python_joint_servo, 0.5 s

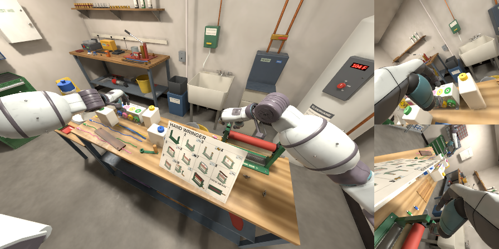R joints 55 46 -42 120 55 -68 -27, 654 -130 267, 46 -13 -88, 29 96 1, 25, tips 22 26 153, 22 90 155, 9 54 93. L joints 79 80 -79 109 28 -40 68, 722 507 267, 37 6 -93, -92 -13 -37, 28, tips 22 -34 153, 33 -82 155, 9 -82 155. Torso joints 544. Base. Camera 141 13 727, 71 12 -69, 16 -99 0
right.servo_j([0.956, 0.811, -0.736, 2.102, 0.965, -1.183, -0.472])
right.gripper.move(0.025)
right.move_thumb(0.022, 0.026, 0.153)
right.move_index(0.022, 0.090, 0.155)
right.move_middle(0.009, 0.054, 0.093)
left.servo_j([1.375, 1.400, -1.385, 1.896, 0.493, -0.698, 1.179])
left.gripper.move(0.028)
left.move_thumb(0.022, -0.034, 0.153)
left.move_index(0.033, -0.082, 0.155)
left.move_middle(0.009, -0.082, 0.155)
torso.move(0.544)
base.move(0.000, 0.000, 0.000)

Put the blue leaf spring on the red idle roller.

right.servo_j([0.958, 0.811, -0.736, 2.102, 0.967, -1.185, -0.472])
right.gripper.move(0.029)
right.move_thumb(0.021, 0.022, 0.154)
right.move_index(0.023, 0.095, 0.156)
right.move_middle(0.008, 0.055, 0.097)
left.move_thumb(0.021, -0.033, 0.153)
left.move_index(0.034, -0.082, 0.155)
left.move_middle(0.009, -0.082, 0.154)
